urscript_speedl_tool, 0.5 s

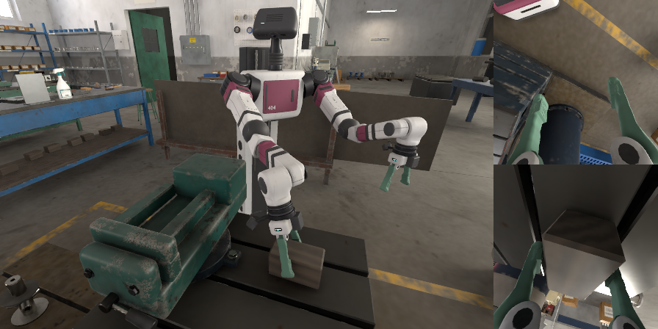R 120 476 464, 26 93 -26, 42 13 90, 100. L 535 423 760, 0 100 0, 90 0 43, 100. Camera 1179, 0 41 91, 100 0 0

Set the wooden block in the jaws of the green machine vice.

speedl(in_tool([0.004, 0.002, 0.011, 0.00, 0.00, 0.00]), a=5) # right
rq_move(1) # right
speedl(in_tool([-0.001, -0.001, 0.013, 0.00, 0.00, 0.00]), a=5) # left
rq_move(0) # left
